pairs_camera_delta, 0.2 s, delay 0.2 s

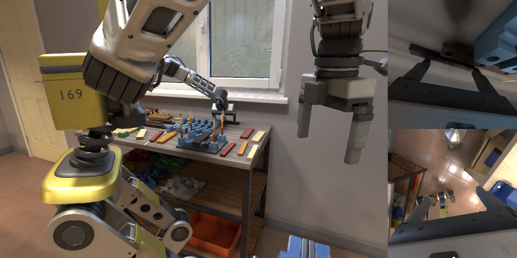R 241 25 420, 4 94 33, 21 31 -93, 110. L 177 -56 1304, 21 51 83, -96 -6 28, 101. Base. Camera 402, -4 -94 -33

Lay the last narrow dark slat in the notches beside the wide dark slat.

L: position x=+39 y=+6 z=-21 rotation rx=+0.0 ry=+0.1 rz=-0.1 grip=-1 | base forward=+0 left=+0 turn_left=+0.0
